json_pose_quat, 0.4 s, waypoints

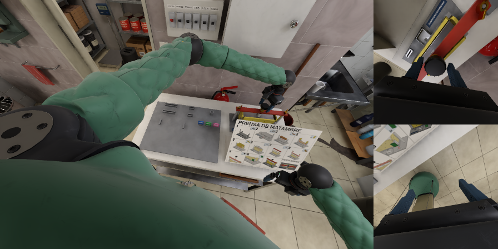R 411 -305 162, 0 0 -100, 0 -100 0, 110. L 836 -137 199, 0 0 -100, 69 72 0, 60. Base. Head 29 57. Camera 125 28 854, 47 26 -84, 48 -88 -1
{"right": {"position": [0.411, -0.305, 0.162], "rotation": [0.000, -1.000, 0.000, 0.001], "gripper": 0.110}, "left": {"position": [0.836, -0.137, 0.199], "rotation": [0.000, 0.373, 0.928, -0.002], "gripper": 0.060}, "base": [0.000, 0.000, 0.000], "head": [0.499, 1.001]}

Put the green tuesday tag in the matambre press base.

{"right": {"rotation": [-0.001, -1.000, 0.000, 0.001]}, "left": {"position": [0.832, -0.131, 0.236], "rotation": [0.000, 0.333, 0.943, 0.000]}}
